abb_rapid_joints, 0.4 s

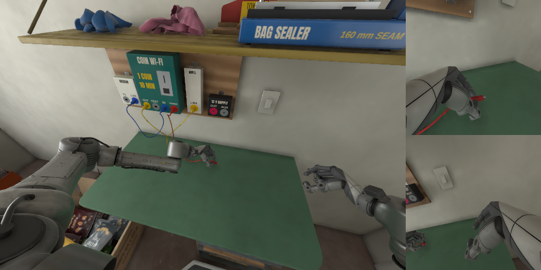R joints 6 93 -46 138 -13 -27 150, 481 -270 211, 25 70 -67, 94 -33 0, 14, tips 16 29 122, 18 72 124, 7 47 80, -11 44 71. L joints 48 52 -84 101 18 -16 104, 614 71 33, -13 -63 -77, -98 21 0, 0, tips 18 -39 122, 19 -61 124, 7 -49 67, -11 -47 60. Torso joints 780. Base. Head 13 42. Camera 136 18 665, 72 17 -67, 23 -97 0
T_ROB_R: MoveAbsJ [6.4,92.8,-45.6,138.0,-12.5,-27.0,149.9], vmax, fine, tool0;
T_ROB_R: g_MoveTo 14.3;
T_ROB_R: Set_thumb [16.1,29.0,122.1];
T_ROB_R: Set_index [17.5,72.1,124.1];
T_ROB_R: Set_middle [7.1,46.9,79.6];
T_ROB_R: Set_ring [-10.8,43.6,71.1];
T_ROB_L: MoveAbsJ [48.5,51.6,-83.8,100.5,17.5,-15.6,103.7], vmax, fine, tool0;
T_ROB_L: g_MoveTo 0.5;
T_ROB_L: Set_thumb [17.7,-38.6,122.5];
T_ROB_L: Set_index [19.0,-61.2,124.0];
T_ROB_L: Set_middle [7.3,-49.3,66.8];
T_ROB_L: Set_ring [-10.6,-47.0,60.0];
Set_torso [780.1];
Set_base [0.0,0.0,0.0];
Set_head [13.0,42.0];

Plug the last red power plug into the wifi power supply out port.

T_ROB_R: MoveAbsJ [6.3,92.8,-45.6,138.0,-12.6,-27.0,149.9], vmax, fine, tool0;
T_ROB_R: g_MoveTo 14.7;
T_ROB_R: Set_thumb [16.4,29.1,122.2];
T_ROB_R: Set_index [17.4,71.9,124.0];
T_ROB_R: Set_middle [7.1,47.4,79.3];
T_ROB_R: Set_ring [-10.9,43.8,70.6];
T_ROB_L: MoveAbsJ [43.0,54.9,-79.3,108.2,6.5,-15.9,98.2], vmax, fine, tool0;
T_ROB_L: g_MoveTo 0.0;
T_ROB_L: Set_thumb [18.8,-48.9,119.0];
T_ROB_L: Set_index [21.0,-51.6,119.4];
T_ROB_L: Set_middle [7.3,-49.3,66.7];
T_ROB_L: Set_ring [-10.6,-47.1,60.0];
Set_base [0.1,0.0,0.0];
Set_head [12.9,42.0];
